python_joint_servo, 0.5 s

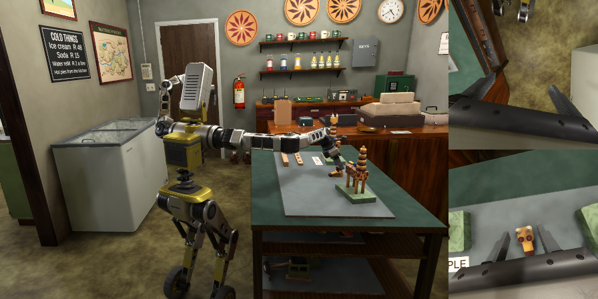R joints 49 92 -52 79 -112 68 53, 391 -690 74, 25 -43 -87, -86 -50 0, 57. L joints 148 23 -129 67 140 -104 32, 448 191 368, 0 0 -100, 0 100 0, 110. Torso joints 347. Base. Camera -1117 -907 635, 81 50 -30, 52 -86 -5
right.servo_j([0.862, 1.605, -0.907, 1.385, -1.950, 1.192, 0.919])
right.gripper.move(0.057)
left.servo_j([2.591, 0.406, -2.244, 1.177, 2.449, -1.815, 0.556])
left.gripper.move(0.110)
torso.move(0.347)
base.move(0.000, 0.000, 0.000)

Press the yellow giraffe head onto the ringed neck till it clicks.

right.servo_j([0.793, 1.596, -0.972, 1.374, -1.941, 1.058, 0.945])
